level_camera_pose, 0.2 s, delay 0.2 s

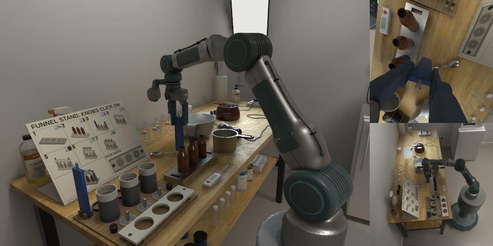R -55 304 1016, 0 100 0, -84 0 54, 39. Base. Camera 484, -1 29 96, 100 4 0
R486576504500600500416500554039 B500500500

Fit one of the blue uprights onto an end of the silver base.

R508575511500600501416500555000
